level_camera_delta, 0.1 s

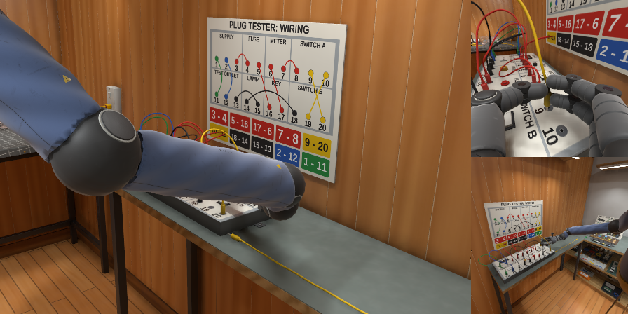R 37 449 1234, -25 15 96, 97 4 25, 0, tips 0 -14 159, 15 4 160, -15 11 160. Base. Camera 546, 0 30 95, 100 -1 0

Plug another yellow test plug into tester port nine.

R498501512500501500501t500507496i500497497m500494497 B500500500
